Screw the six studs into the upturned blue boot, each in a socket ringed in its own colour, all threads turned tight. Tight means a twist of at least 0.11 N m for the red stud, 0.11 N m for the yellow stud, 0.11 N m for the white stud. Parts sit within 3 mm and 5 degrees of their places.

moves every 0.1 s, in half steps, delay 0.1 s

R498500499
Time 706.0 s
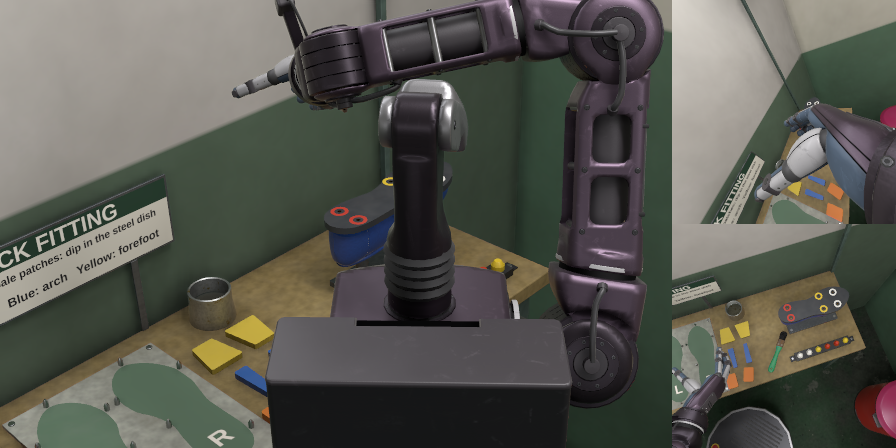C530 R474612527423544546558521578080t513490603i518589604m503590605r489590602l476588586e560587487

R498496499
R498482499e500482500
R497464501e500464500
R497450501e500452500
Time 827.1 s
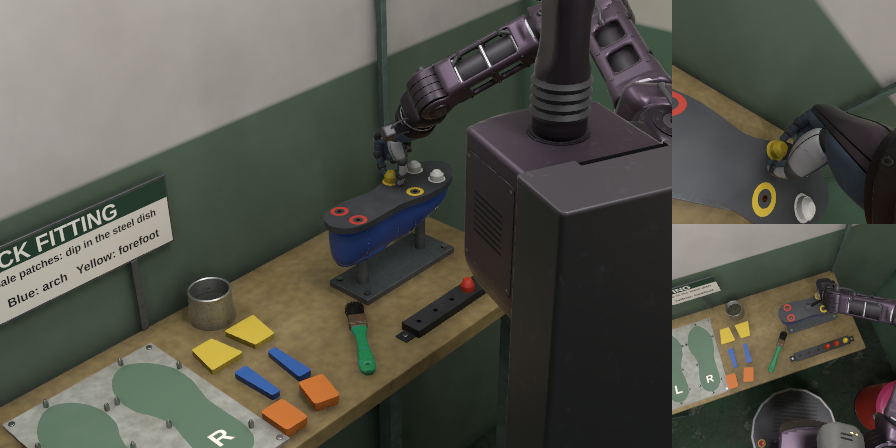C530 R511697629501600500432501573018t513518604i513561605m506537561r492533553l482533547e588622603

R497498501499420502500r499500502l500500501e535534506
R497498501500424500500l500500501e530566511
R500498500500424500500m500500501l500500502
R501500498500418500500
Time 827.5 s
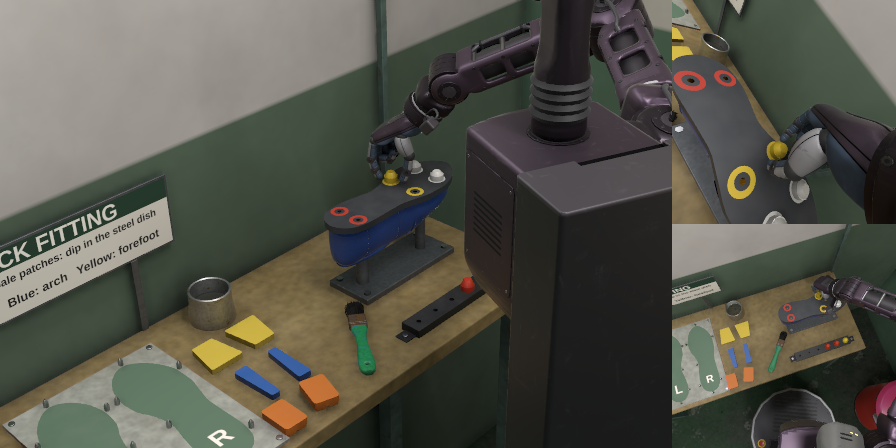C530 R511697629501600500405501533018t513518604i513561605m506537562r492533555l482533548e592629604

R499500497500414500500
R496500494500410500500
R498500495500408500500t499502500i500498500e429534499
R497498496501422503500t499504500i500495500
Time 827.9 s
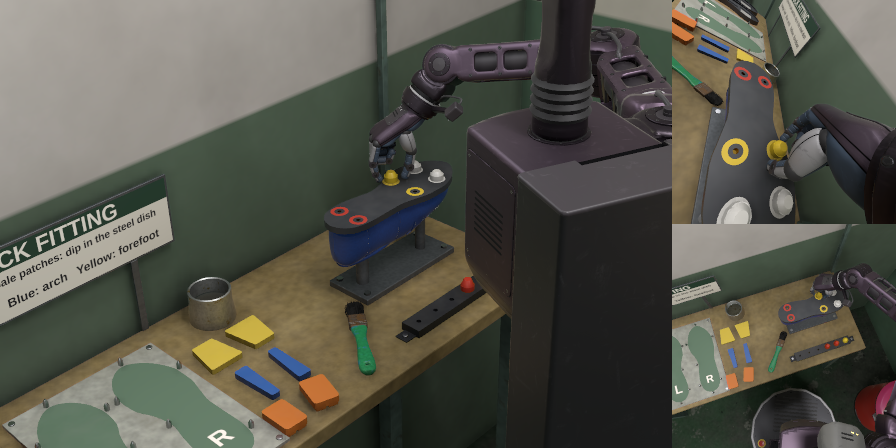C530 R511697629501600500405501468018t513518604i513561605m506537562r491533555l482533550e586644604

R499498497502444501500t500504500
R499498497500470500500t500504500i500495500
R500500496501488498500t500504500i500495500
R499500497t500504500i500499500
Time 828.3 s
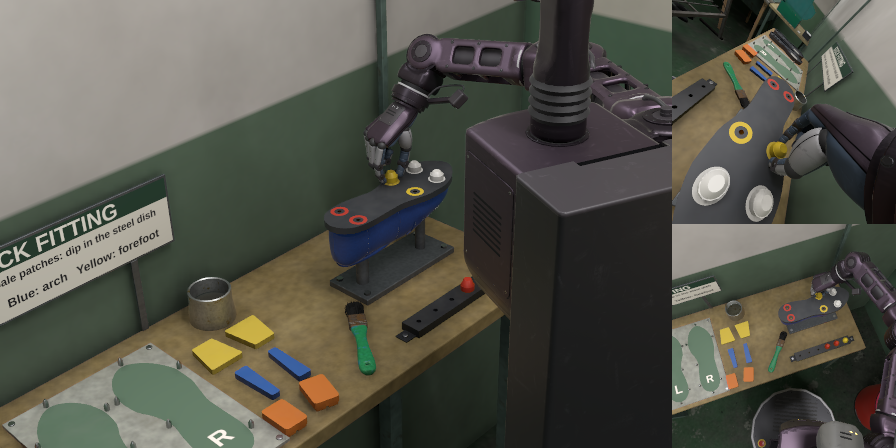C530 R511697629500600500421499439011t513522604i513556606m506537562r491533555l482533550e578645603

Rt500502499i500497499
Rt501506498i502492497m500500499r500500499l500500499
R499500497500504500500t501510497i502487496m500500497r500500497l501500498
R501500498500516500500t501511497
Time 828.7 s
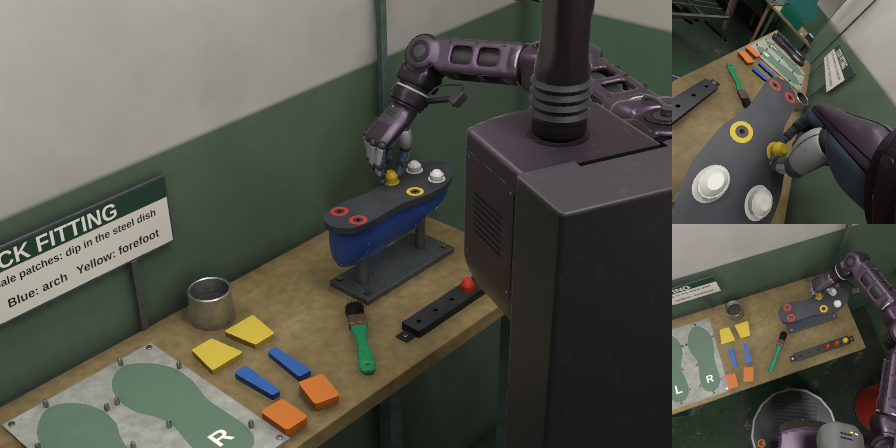C530 R511697629500600500421500438010t513524604i513555605m506537562r491533555l482533550e577645603

R501498498500534500500m500500497l501501498e540484504
R501498498503558499500m500500497r500500498l501500498
R501498498502580501500r500500498l500500498
R501498498502588501500m500500497r500500498l500500498
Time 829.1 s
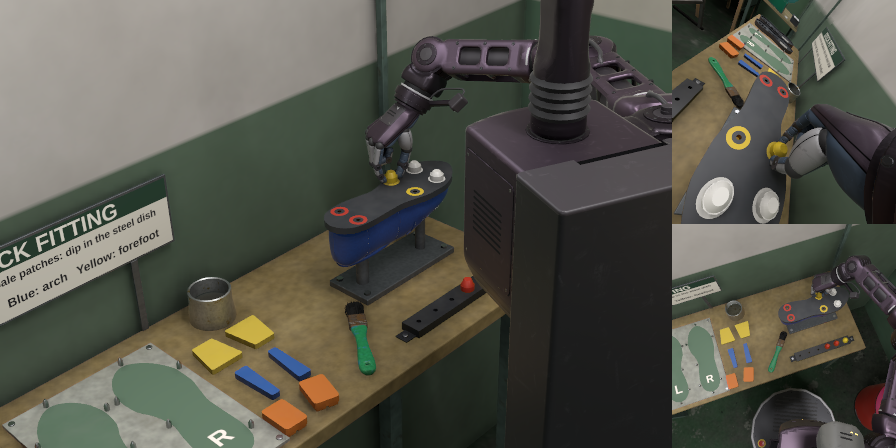C530 R511697629501600500410501457009t512524604i513554605m506537558r491533552l482533547e584643604

R501500498499588502500e538442499
R498500499500584500500t502509498m500500498r500501498l500501498
R501500498500578500500m500500498r500501498
R501500498500572500500e482436491
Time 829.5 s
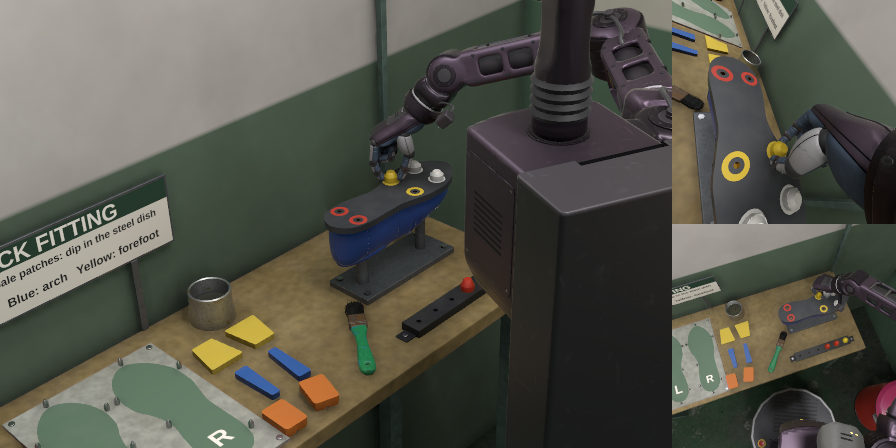C530 R511697629501600500401501515008t513525604i513554605m506537555r492534550l482533545e593632604

R500500496500568500500e491474496
R502500496500578500500m500501498r500501499l500501499
R501498498502592501500
R499498497502604501500
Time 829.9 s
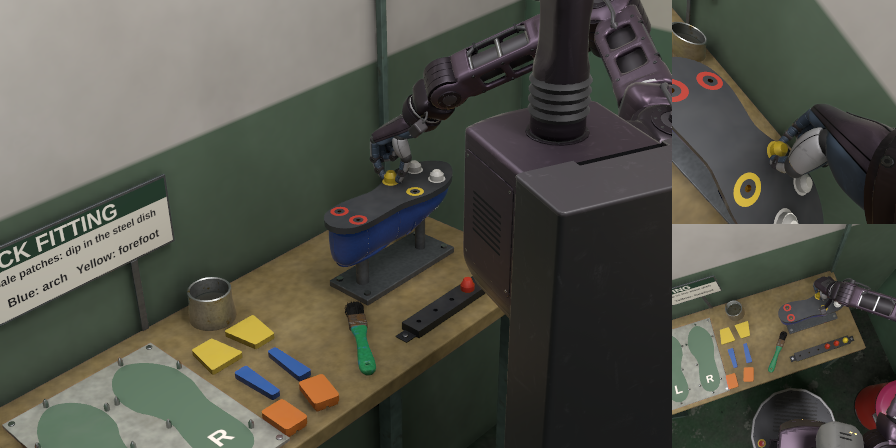C530 R511697629501600500420501560008t513525604i513555605m506537553r492534548l482534544e590624603

R499498497502612501500
R499500497502614501500t500509497r500501499e416498490
R499500497500616500500e401486480
R499500497500610500500e393472467
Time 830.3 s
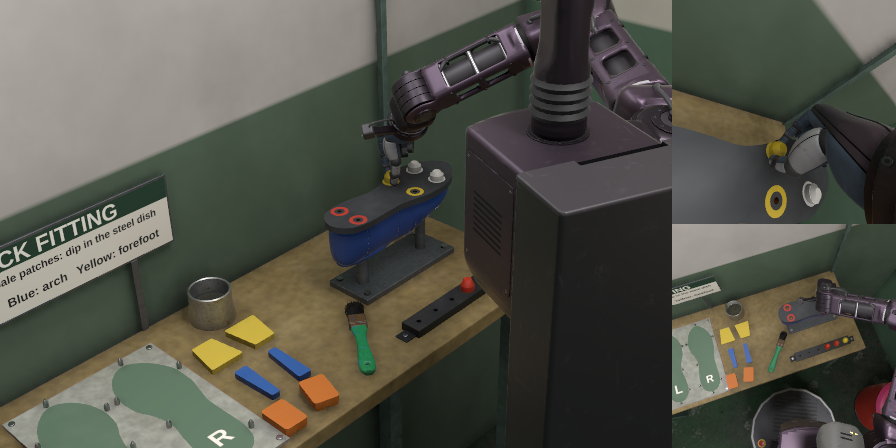C530 R511697629500600500482500598009t514524604i513554605m506538552r492535548l482535543e578626602

R500500496501602498500i502490497e393472458
R500498496503582499500t500504499i500496499e416482463
R500498496500556500500t501500500i500501500
R499498497500520500500t501497500i500502500
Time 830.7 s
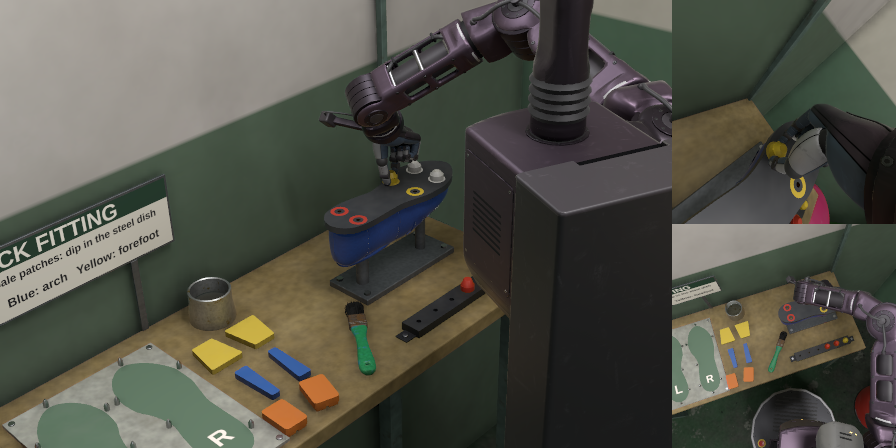C530 R511697629500600500549500587010t513524604i513554605m506538552r492536547l482535543e559621596

R501498498500488500500t501495500i500504500
R501498498500454500500e526478506
R501498498500426500500i500503500m500500501r500499501l500500501
R499500497500402500500i500502500m500499504r500499504l500499503e583498530
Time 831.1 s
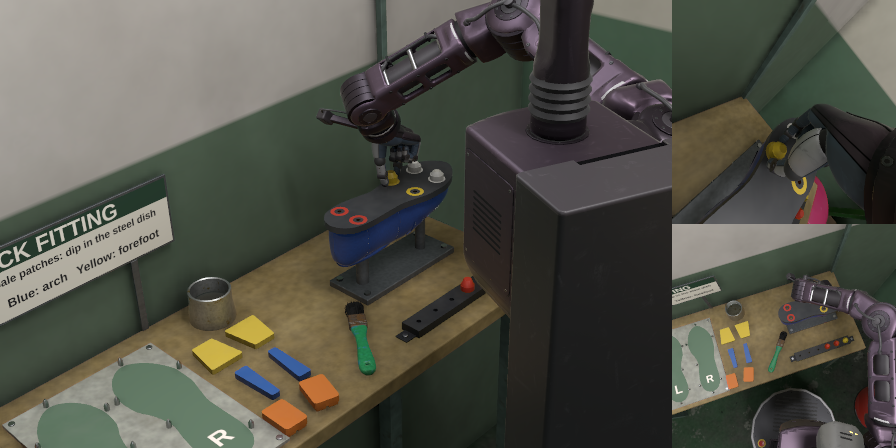C530 R511697629500600500547500588016t514519604i513558605m506538552r492536547l482535543e559620595

R499500497500392500500t499499500m500499505r500499503l500499502e605516536
R500500500500388500500i500501500m500500505r500499506l501499504
R501498498500388500500m499500505r500499504
R500498496500390500500i500501500l501499503e585514513
